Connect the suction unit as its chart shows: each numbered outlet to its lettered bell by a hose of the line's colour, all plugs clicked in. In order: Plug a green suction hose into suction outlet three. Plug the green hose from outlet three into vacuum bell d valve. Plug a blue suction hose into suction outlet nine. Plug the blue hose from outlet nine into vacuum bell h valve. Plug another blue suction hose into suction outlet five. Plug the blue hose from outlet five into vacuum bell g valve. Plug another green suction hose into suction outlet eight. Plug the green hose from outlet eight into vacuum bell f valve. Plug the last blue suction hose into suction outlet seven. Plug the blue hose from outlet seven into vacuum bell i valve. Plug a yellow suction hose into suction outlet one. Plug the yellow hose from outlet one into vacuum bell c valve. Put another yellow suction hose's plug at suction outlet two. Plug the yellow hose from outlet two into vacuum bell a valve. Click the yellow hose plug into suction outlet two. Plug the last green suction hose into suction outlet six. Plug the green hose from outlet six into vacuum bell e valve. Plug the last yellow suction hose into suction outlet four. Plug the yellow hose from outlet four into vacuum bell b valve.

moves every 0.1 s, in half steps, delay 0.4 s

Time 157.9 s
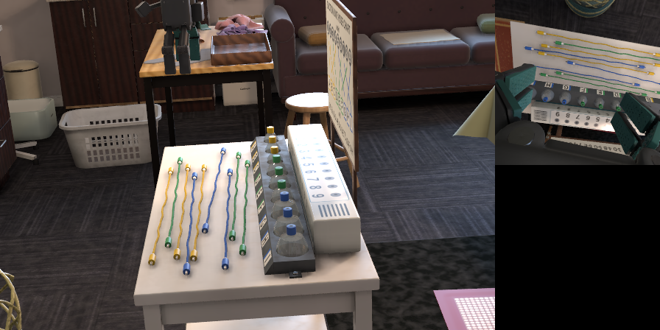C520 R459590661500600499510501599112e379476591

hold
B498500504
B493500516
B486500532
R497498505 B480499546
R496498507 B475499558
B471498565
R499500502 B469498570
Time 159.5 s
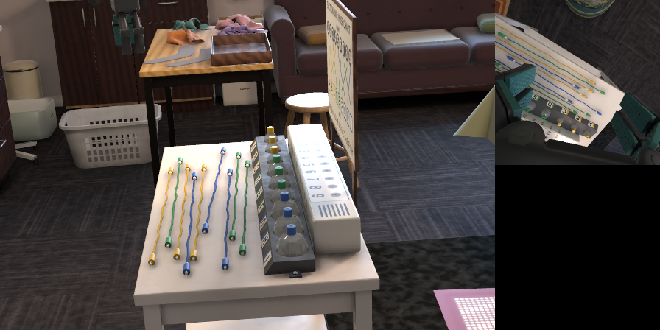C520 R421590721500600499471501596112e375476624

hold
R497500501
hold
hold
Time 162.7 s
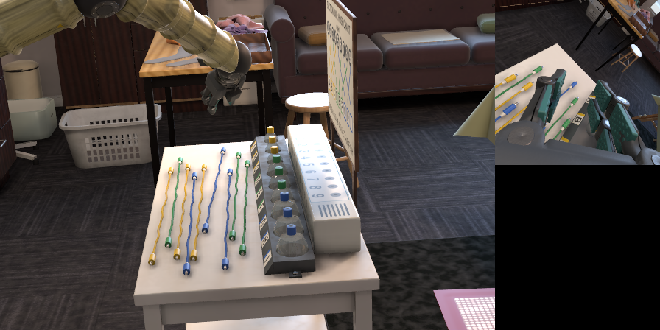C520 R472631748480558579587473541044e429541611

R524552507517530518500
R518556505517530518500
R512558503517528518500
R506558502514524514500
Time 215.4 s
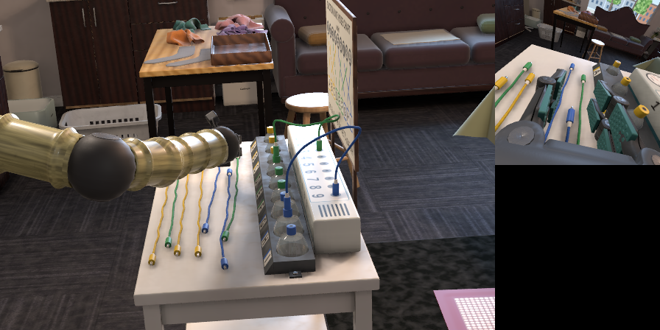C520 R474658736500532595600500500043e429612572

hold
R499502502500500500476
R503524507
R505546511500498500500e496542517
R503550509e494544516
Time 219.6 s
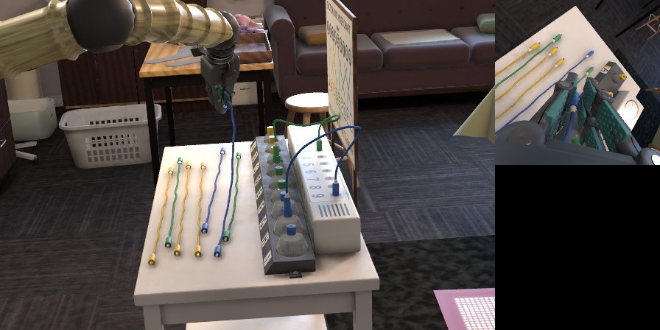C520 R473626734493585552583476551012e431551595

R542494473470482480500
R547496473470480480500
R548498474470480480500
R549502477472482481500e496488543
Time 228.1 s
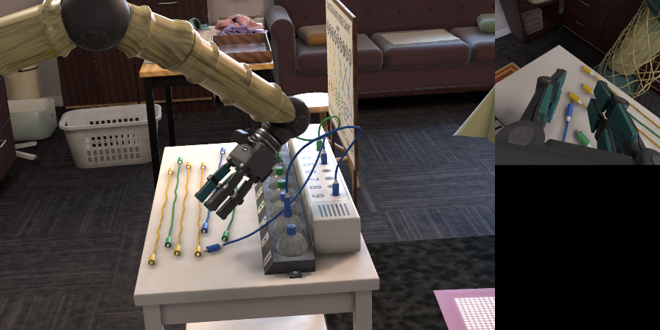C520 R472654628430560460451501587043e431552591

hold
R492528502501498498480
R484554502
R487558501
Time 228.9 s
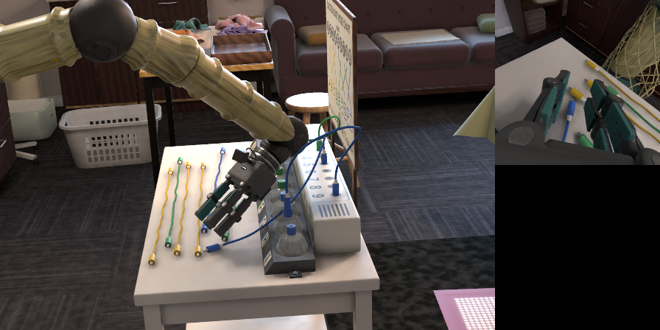C520 R470663628431559459449500586024e433557594

R500510500
R500506500500500500490
R500506500500500500490
R500506500500500500490
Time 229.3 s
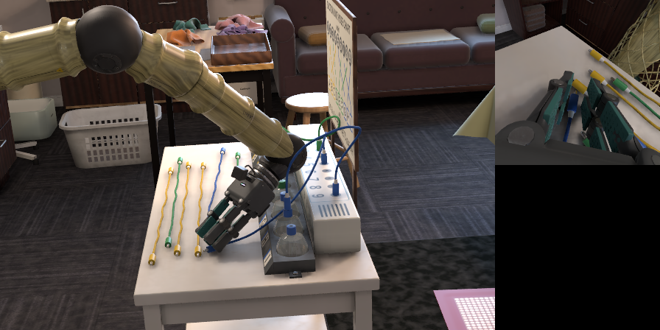C520 R470671628431559459449500586023e434562595

R497506501501500498493
R497506501501500498493
R498506499500500500493
hold
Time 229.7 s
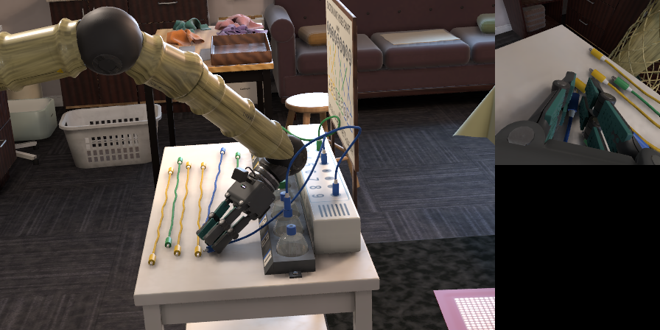C520 R470671628430559458449500586014e434563596

hold
R499478502500504493500
R501450503500508486500
R499436504501512477500e477432458
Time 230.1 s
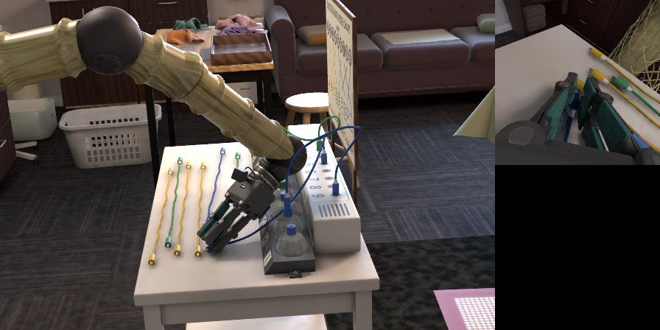C520 R470671628431559458449500586012e434563596

R495440504501516469500e473430451
R497446505501518467500e468428450
R501450506499518466500e467432456
R501450506499520466500
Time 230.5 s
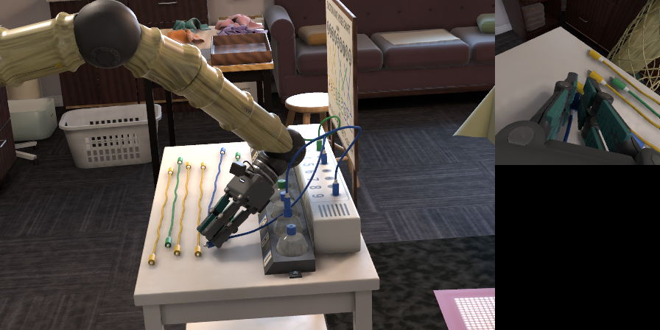C520 R470667628433562460451503587012e433557593

R499450509501520467500
R502450511501518467500
R505452511499518466500
R508452513499518466500e462444477
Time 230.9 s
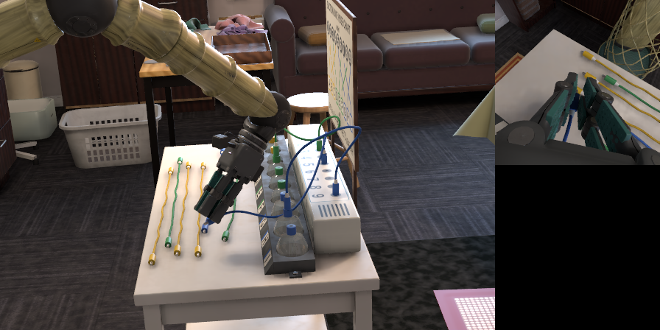C520 R470655629445577467464513592012e426542583

R509454516499518466500e464448481
R512458518499518466500
R518464519499518466500
R525470524499518466500
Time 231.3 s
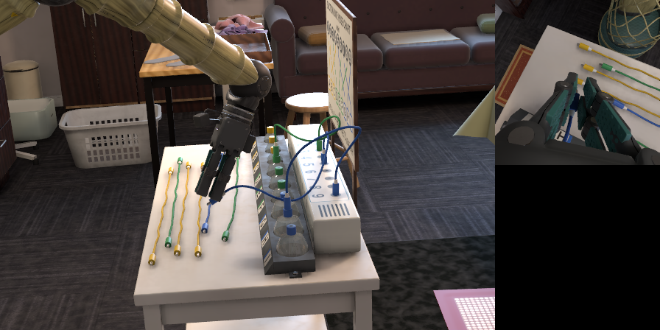C520 R470645631463589474482521596012e418528577

R529476529501518467500
R532484531502518465500e484466531
R537490532500518464500e489470538
R537494532499518466500e490470551
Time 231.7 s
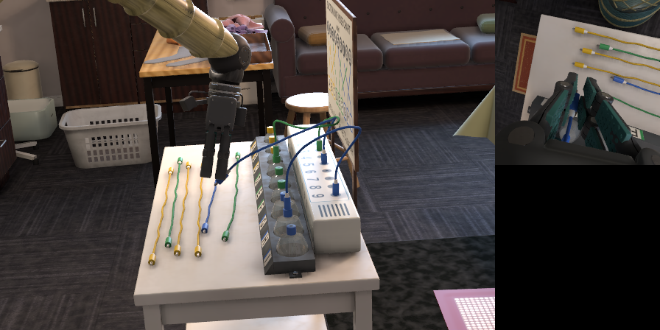C520 R473636634484596477502524597012e411516576

R538498533499518466500e491470561
R539498535500518464500e492472569
R540500534498518463500e493474579
R540504534500518464500
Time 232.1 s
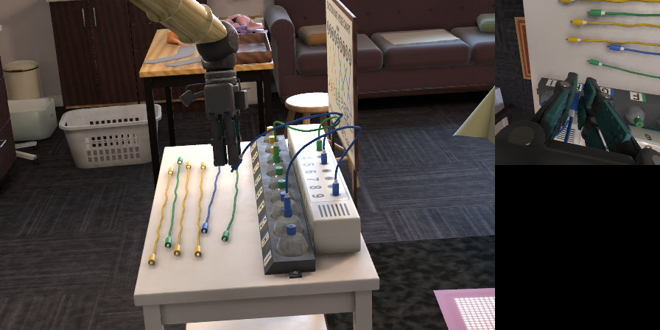C520 R480632641505597478521521595012e407509582

R540506534499518466500
R540508534497518464500
R540514534499516466500e497500609
R538528530500510478500e512520580
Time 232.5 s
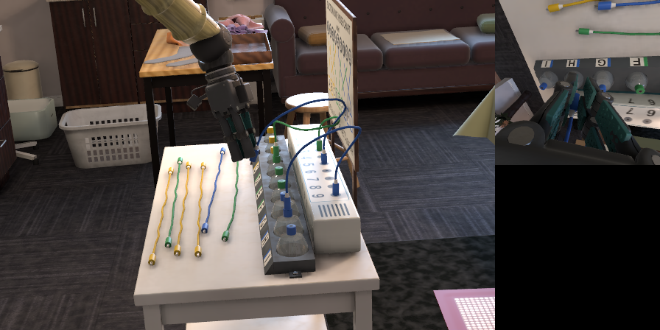C520 R489632648527593475539514591012e406503597

R535538523499504490500e523534549
R523530513
hold
hold
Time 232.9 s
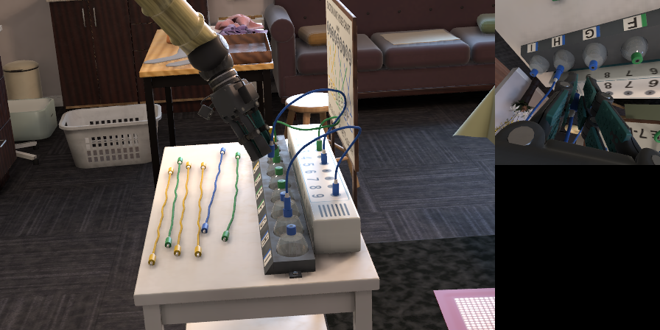C520 R497634654544585470552504586012e405501619

hold
hold
hold
hold
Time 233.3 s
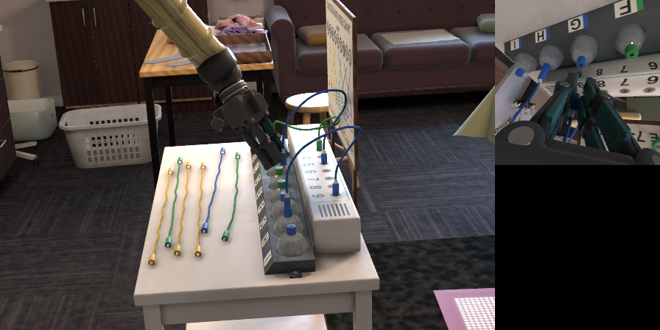C520 R503640658548581468555500584012e408506626

hold
R498530499
R499560497
R501562498e521532523
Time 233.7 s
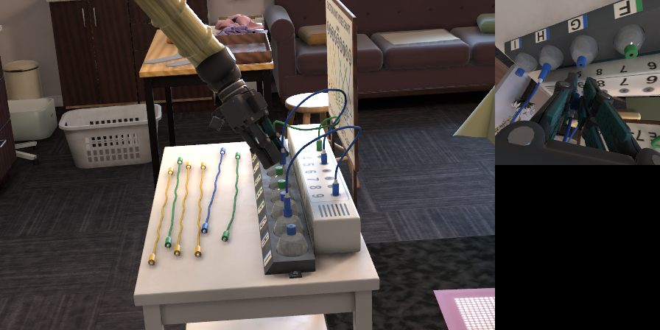C520 R503640658549581468554500584012e408506626

R500542500e514524514
R498524499e509516508
R497518501e507510507
R499518502e506510506
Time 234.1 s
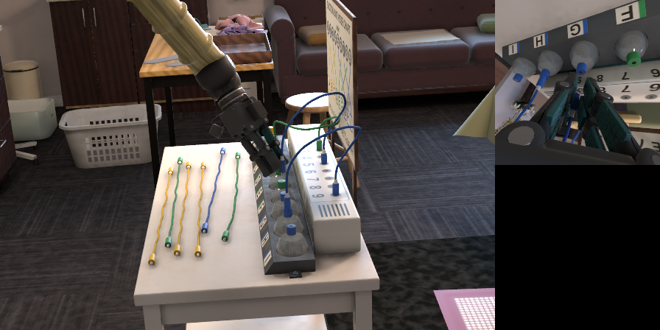C520 R502646658548581468555500584012e410509629

R500518500e507512507
R498520499e507512507
R498526499e510516507
R498530499e509518504
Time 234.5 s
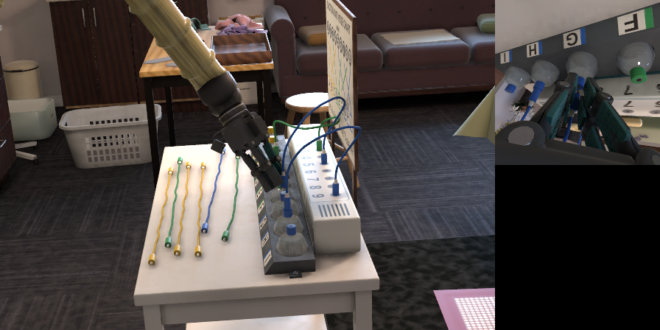C520 R502653657549581468554500584012e413513631

R498530499e511516498
hold
R498520499
R498512499
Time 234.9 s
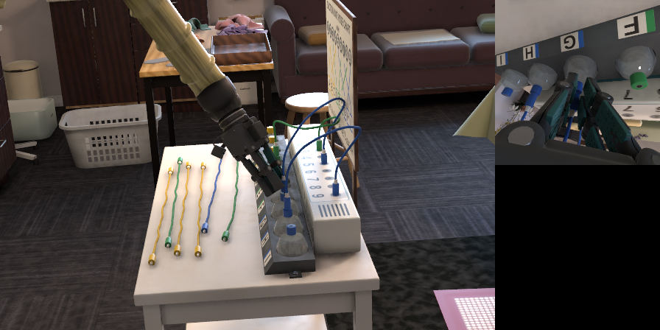C520 R503656658550580468554500584012e414515633

R498502499
R498502499502500504500
R498502499
hold
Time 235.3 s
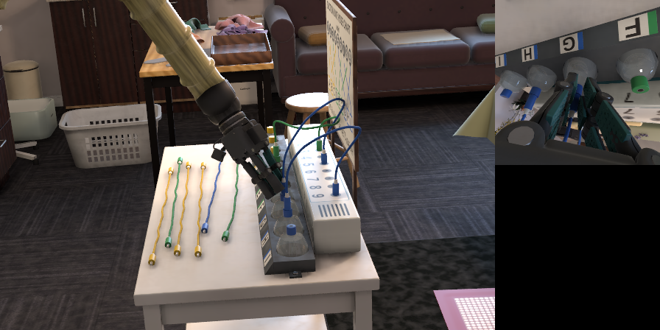C520 R503657658551580467555500584012e414516635

hold
R498502499501500503512
hold
R500502500500500500500
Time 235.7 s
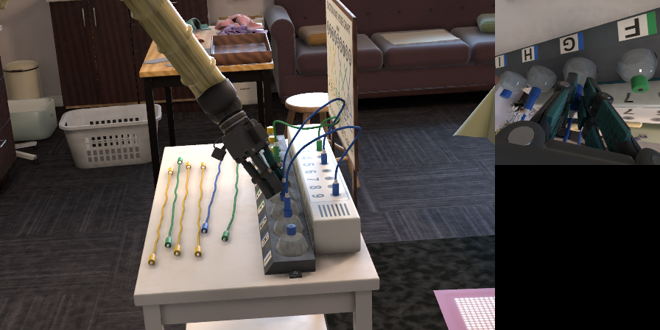C520 R503657658550581468554500584012e414515633

R499498502
hold
hold
R491486506
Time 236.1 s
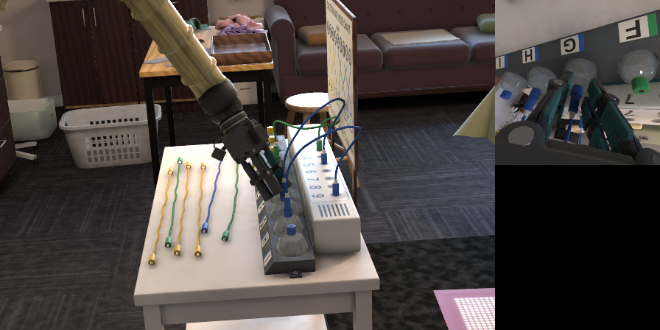C520 R503657657549581468554500584024e414515632

R474460517e478468493
R458436523499500502500
R449428519497498505500
R455442513494492513500
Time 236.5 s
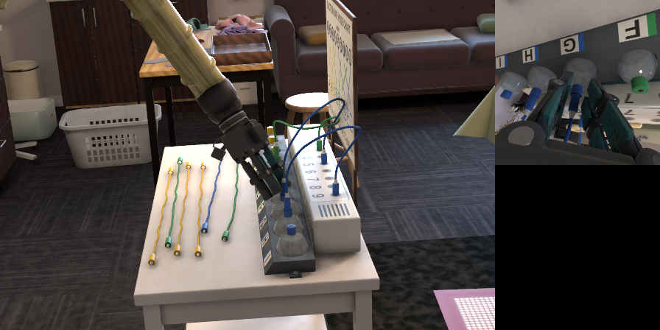C520 R502657658549581468554500584024e414515633

R467462507490486522500e492480451
R477476499488482528500
R479478496487480530500
R476478496486480529500
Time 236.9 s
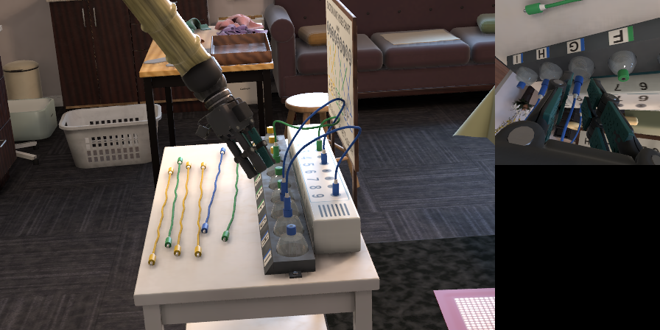C520 R493643662548582468553502585024e407506632

R474478495486482529500
R476480493486482529500e512510464
R477484492487480530500
R478486490487480530500
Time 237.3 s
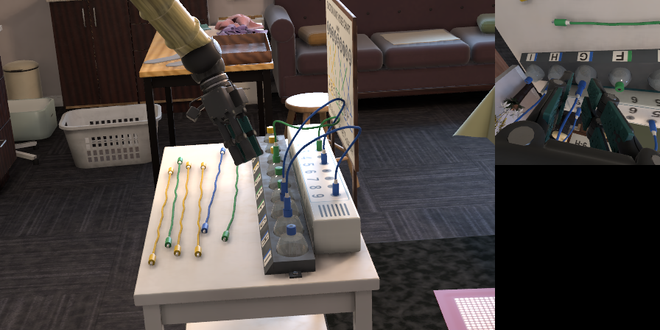C520 R488638662536587466538519590024e406503622

R475484491486480529500
R475486491486482529500
R476488489486482529500
R478492486486480529500e510514492
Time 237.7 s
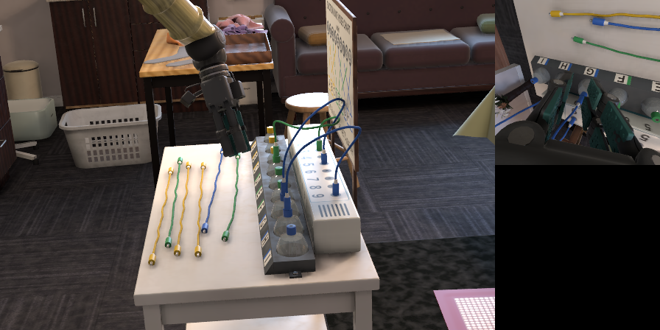C520 R483634660523590462521533592024e408504614

R477492484486480529500e512516493
R477494484486482529500e511516498
R479496484486482529500e511516502
R483502482486480529500e513518506
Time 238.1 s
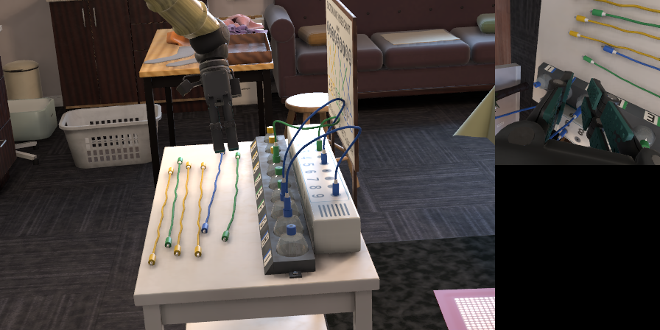C520 R477630658509589454496546589024e409506612

R487506479486480529500e514520507
R490512479486480529500e518524512
R496516481487480527500e522528514
R504520483487480527519e521532519
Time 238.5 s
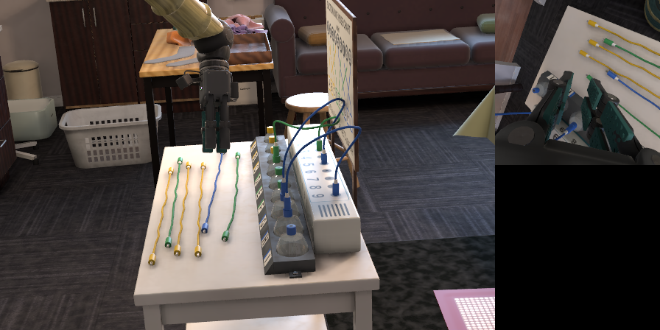C520 R473629654497584446473551581024e412509611

R508522484486482529500e523538523
R507522486484482528500e522538524
R509522487485480526500
R507526490487480527500
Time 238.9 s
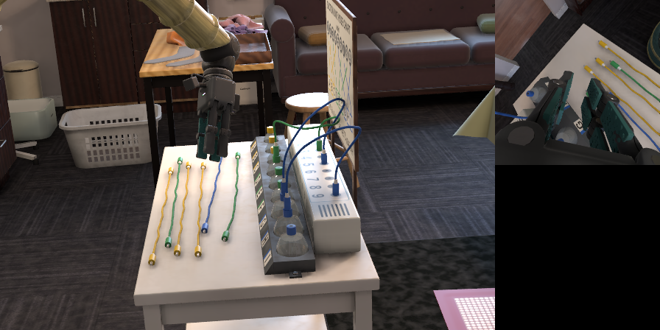C520 R471632650489577437450551570025e415514613

R507526493486480529500
R507526493486480529500
R508526496487480527500e517542528
R507526497487480527500e517542528
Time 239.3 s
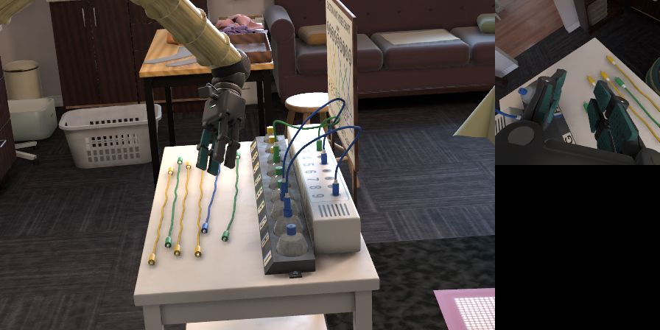C520 R473637646483566427431545556043e420522618

R505530496487480527500e513538538
R506530499487478527500e502526562
R504528501486478529500e498526571
R503528502486480529500e494526578
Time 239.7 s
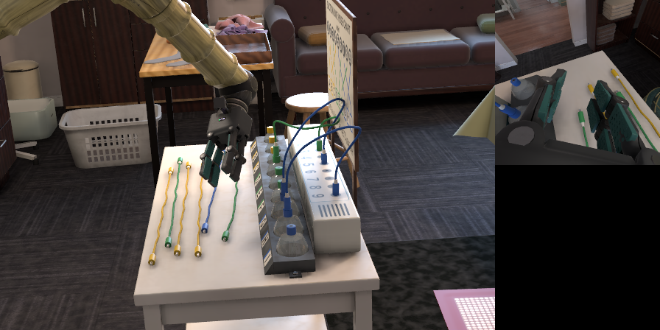C520 R475643645482555418415532541043e424531624

R503528502487480527500e496528564
R503532502487482523500
R503536502491486518500
R502530501494490513500
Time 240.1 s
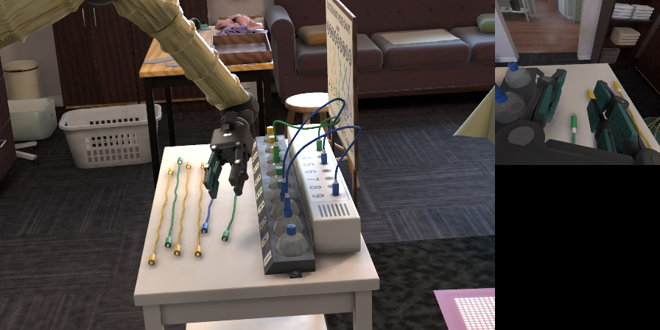C520 R476649645484542411404515524043e426538636

hold
R497502501
hold
hold
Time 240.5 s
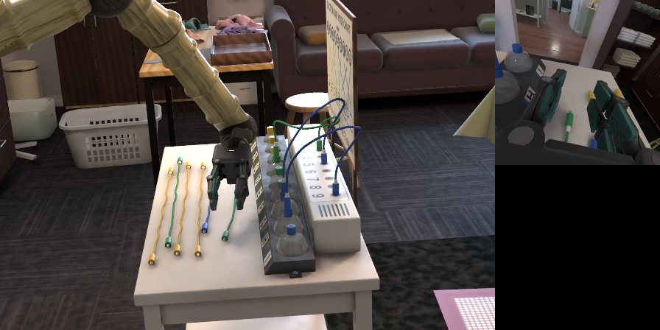C520 R477657645488532406401501512043e426546646

R496528499500500500480
R491554499e511540505
R491558499e512544503
R496544499501500498500
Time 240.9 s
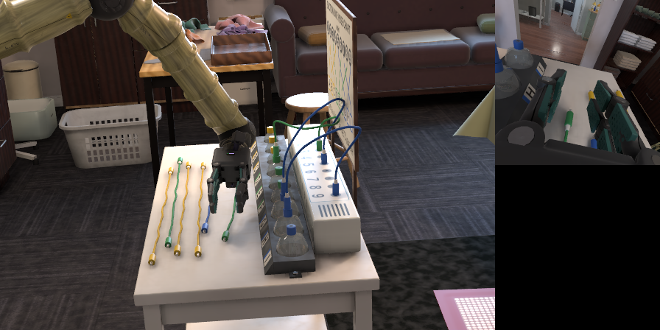C520 R477658645489532406401500511043e426547647

R497530501
R497522501
R500516500
R500510500
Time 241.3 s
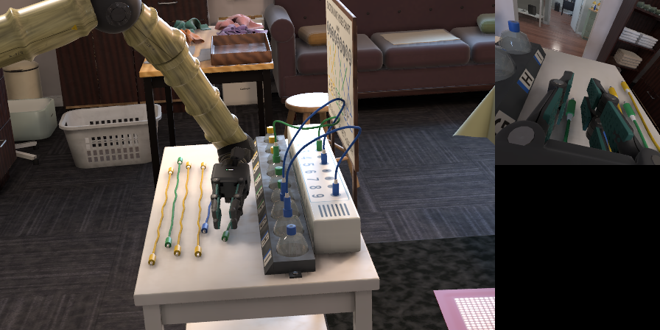C520 R476668645489531406401500511023e428554648

R500506500500500500490
R500506500500500500490
R500506500501500498478
hold
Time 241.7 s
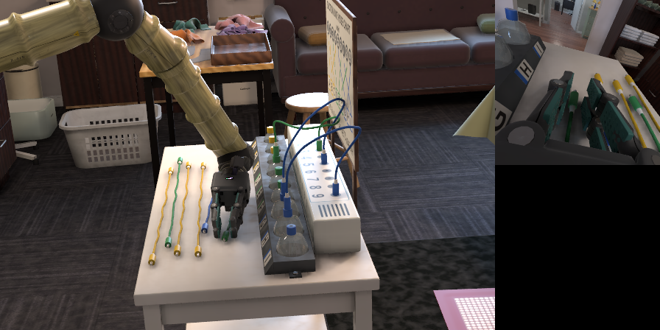C520 R475672645489532406401500511023e429558649

hold
hold
hold
hold
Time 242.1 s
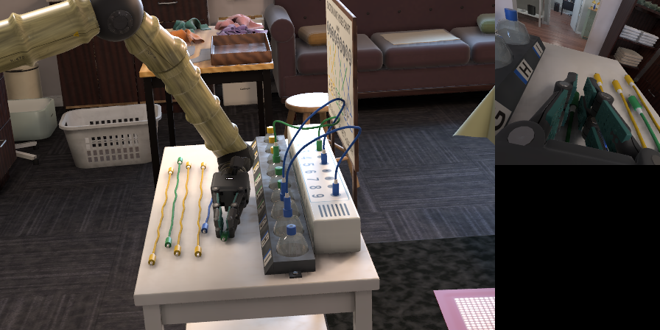C520 R475672645489531406401500511012e429558650

R502478504505502496500
R502450508508508491500e493452481
R499436509511516483500e493442471
R497442505513522477500e493446467
R497448505514524476500e492446466
R497448508514524476500e489446466
R497446512514524476500
